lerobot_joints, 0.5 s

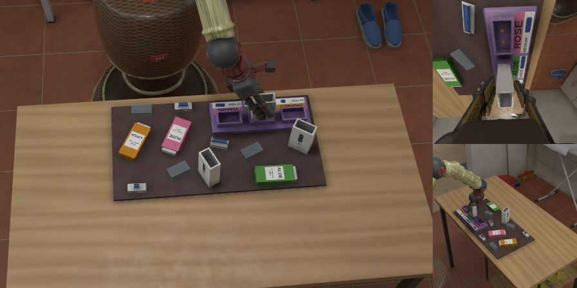R joints -11 17 20 97 37 44 81, 593 231 920, 4 43 -90, -99 11 1, 46. Torso joints 134. Camera 1551 -171 2442, -49 14 -86, 21 98 4
{"j1.pos": -11.2, "j2.pos": 16.9, "j3.pos": 20.4, "j4.pos": 96.9, "j5.pos": 37.0, "j6.pos": 44.3, "j7.pos": 80.9, "grip.pos": 35, "t1.pos": 134.3}

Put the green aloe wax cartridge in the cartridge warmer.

{"j1.pos": -10.0, "j2.pos": 14.9, "j3.pos": 19.0, "j4.pos": 97.2, "j5.pos": 35.0, "j6.pos": 47.4, "j7.pos": 82.6, "grip.pos": 55, "t1.pos": 134.4}
